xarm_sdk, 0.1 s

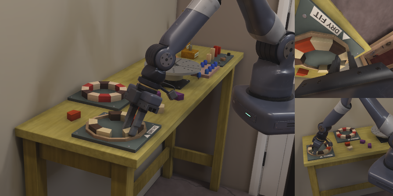R 591 181 37, 39 17 -90, -41 91 -1, 25. Base. Camera 807 1270 552, -22 -91 -35, -98 22 5
arm.set_servo_cartesian([591.1, 181.0, 36.9, -179.6, 25.4, -155.8])
arm.set_gripper_position(191)
base.move(0.0, 0.0, 0.0)

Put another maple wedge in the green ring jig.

arm.set_servo_cartesian([591.3, 180.9, 37.1, -179.7, 25.3, -155.7])
arm.set_gripper_position(307)
base.move(0.0, -0.1, 0.0)
